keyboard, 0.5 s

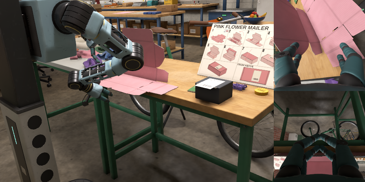R -185 498 1274, 56 64 52, -68 0 73, 0, tips 18 -5 130, 19 8 130, -19 6 130, -19 -7 130. L -215 332 1565, 65 72 -26, -76 62 -19, 104, tips 18 60 131, 19 -60 131, -19 -60 131, -19 60 131. Base. Camera 1282, -3 35 94, 100 7 0

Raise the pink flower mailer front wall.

L> d52 f6 s57 i27 e22 j14 x1
